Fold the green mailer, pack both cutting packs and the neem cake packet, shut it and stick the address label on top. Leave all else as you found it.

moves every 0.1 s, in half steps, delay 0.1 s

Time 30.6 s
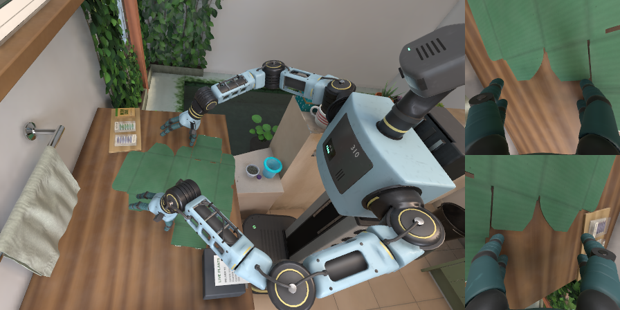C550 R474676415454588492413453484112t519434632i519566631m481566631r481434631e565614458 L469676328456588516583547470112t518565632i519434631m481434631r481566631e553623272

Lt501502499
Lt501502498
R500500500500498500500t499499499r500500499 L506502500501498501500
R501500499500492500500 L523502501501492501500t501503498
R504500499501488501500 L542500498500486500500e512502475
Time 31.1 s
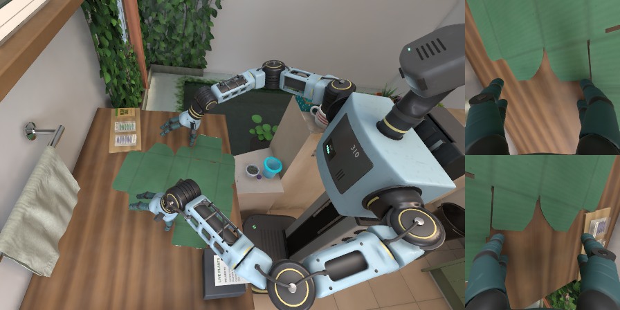C550 R474676415454588492413453484112t519434632i519566631m481566631r481434631e565614458 L469676328456588516583547470112t518565631i519434631m481434631r481566631e553623272

R507500496501484501500 L560500496500482500500r500501500e517502465
R513500493501482501500 L568500494500480500500
R516500491500480500500 L571500491500480500500
R517500489500480500500 L570502489500482500500r500501500
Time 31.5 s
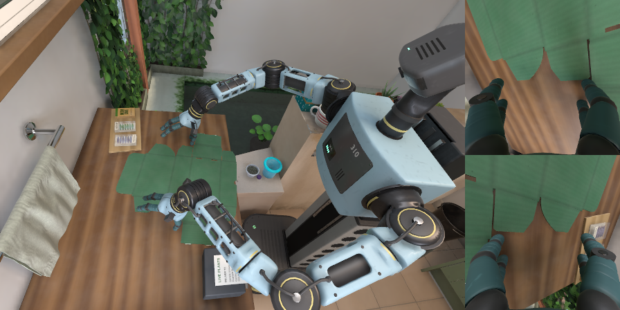C550 R475676415455588489414453478112t518434631i519566631m481566631r481434631e566614459 L476676328455588512585547477112t519567630i519434631m481434631r481566631e556623267

R516500491500484500500t501499499 L558502492500486500500t500501500
R513494490499488501500t501501500i500498500m500498500r500502501 L545496493500490500500t500498501i500501500m500501500r500500501
R512470492496496498500t501507503i500488504m500487504r500513504 L530474494t499498501r500500499
R510446490495502494500t500518504i500473505m500473505r500528505 L524450496500496500500t499494500i500505500m500505500r500496499
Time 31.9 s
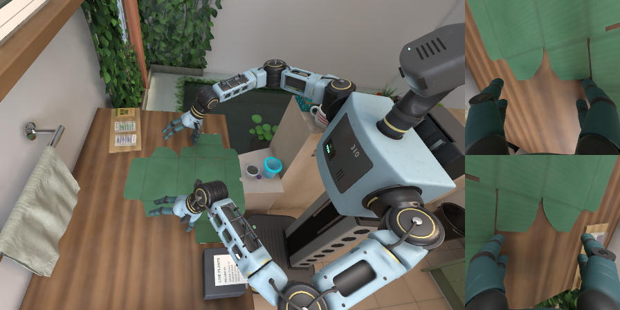C550 R477676413456588484417453470112t518434631i519566631m481566631r481434631e567614460 L486676326454588508587547485112t519567631i519434631m481434631r481565632e559624262

R517448484490508490500t500529504i500456503m500455503r500546502 L535448511t500486504i500521505m500521505r500479504
R528466471488512487500t500498497i500504497m500503497r500497497e493484498 L552464528501500501500t500476505i500537505m500537505r500464505
R534486463486514485500t500492496i500513495m500512495r500488495 L562486540500500503500t500497499i500503499m500503499r500497499
R537498460486514483500t500490496i500519495m500518495r500485496 L568498546r500507496
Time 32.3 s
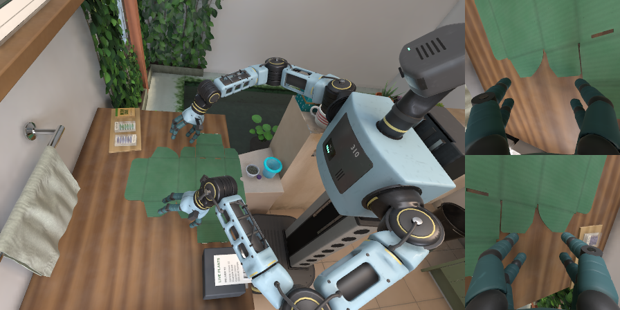C550 R480669411459589481414456474063t519456635i519535636m481535636r481466635e567612461 L491669327453588508587547486087t519553634i519450635m481450635r481550635e559623260

R537502460486514483500t500500498m500506497r500494497 L569504547t500508496i500486495m500486495r500514495e497510511
R535504461486514483500t500509500i500495499m500494499r500501499 L569506547501500501500t500500498i500496497m500495497r500504497e497510514
R536504463486514485500t500506500i500491499m500496499r500503499 L571506549501500501500t500496500m500501499r500498499
R536504463486514485500t500510500i500489500m500491500r500510500 L571506549t500495500i500504500m500504500r500496500
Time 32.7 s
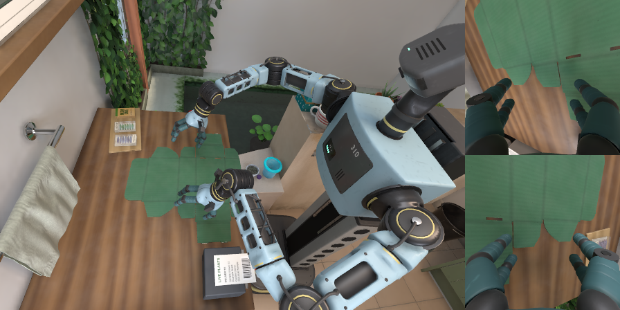C550 R485670405466591478409462484090t519447631i519553632m481552631r481449631e567611461 L501670334452587507586549486094t518555631i519445631m481445631r481554631e559624261

R536506463486514485500t500504500i500491500m500495500r500505500 L571506549500500503500t500495500i500505500m500505500r500495500
R538506462486514485500t500509500i500491500m500490500r500510500 L571506549t500495500i500510500m500510500r500495500
R537506460488514484500t500505500i500492500m500491500r500509500 L571506549t500495500i500505500m500504500r500495500
R535504461488514484500t500516498i500478497m500476497r500524497 L569506547t500495500i500509500m500509500r500490500
